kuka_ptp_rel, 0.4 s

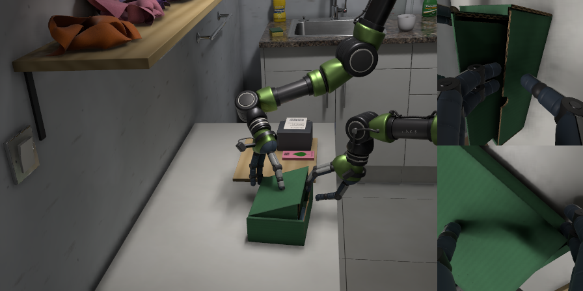R joints 0 18 58 55 -97 61, 523 -86 94, -1 34 -94, 38 -87 -31, 124, tips 0 -71 146, 12 71 147, -12 69 147. L joints -48 -11 91 -5 -71 32, 398 -39 78, 73 -24 -64, -61 20 -77, 24, tips 0 22 146, 12 -19 147, -12 -20 147. Torso joints 767. Base. Camera 719 1266 822, -4 -91 -40, -99 8 -8

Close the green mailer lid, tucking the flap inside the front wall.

R: PTP_REL {A1 -1.29, A2 0.99, A3 -0.71, A4 -3.73, A5 -0.42, A6 -0.77}
R: GRIP(120.8)
R: SET_thumb({thumb_x 0.0, thumb_y -0.6, thumb_z -1.1})
R: SET_middle({middle_x 0.0, middle_y 0.9, middle_z 0.0})
L: PTP_REL {A1 1.73, A2 -3.98, A3 6.61, A4 2.02, A5 -3.34, A6 0.27}
L: GRIP(9.2)
L: SET_thumb({thumb_x 0.0, thumb_y -9.2, thumb_z 0.8})
L: SET_index({index_x 0.0, index_y 14.0, index_z -1.4})
L: SET_middle({middle_x 0.0, middle_y 12.2, middle_z -1.4})
